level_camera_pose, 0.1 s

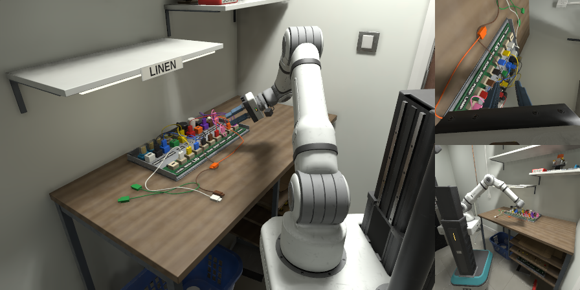R 35 495 1147, -88 47 -4, -44 -86 -26, 31. Base. Camera 651, -2 47 88, 100 4 0
R509624537412547496456414474031 B500500500

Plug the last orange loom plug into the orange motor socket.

R510624532416553488461426445031
